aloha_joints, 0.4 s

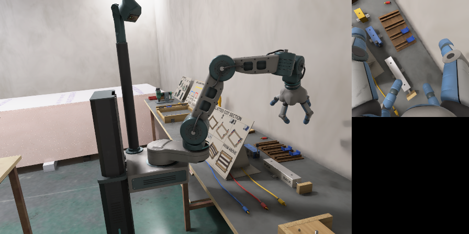R joints 38 -14 18 81 -55 58 104, 641 -113 285, 33 33 -89, 29 -93 -23, 158, tips 0 -118 142, 93 0 158, 0 58 157, -41 0 158. Torso joints 573. Base. Camera -84 -1067 597, 19 95 -25, 97 -22 -7
[0.669, -0.251, 0.315, 1.420, -0.951, 1.011, 1.810, 0.98, 0.000, -0.118, 0.142, 0.093, 0.000, 0.158, 0.000, 0.058, 0.157, -0.041, 0.000, 0.158, 0.573, 0.000, 0.000, 0.000]

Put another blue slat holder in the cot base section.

[0.507, -0.304, 0.513, 1.296, -0.755, 1.080, 1.552, 0.98, 0.000, -0.118, 0.143, 0.093, 0.000, 0.158, 0.000, 0.058, 0.157, -0.042, 0.000, 0.157, 0.573, 0.000, 0.000, 0.000]
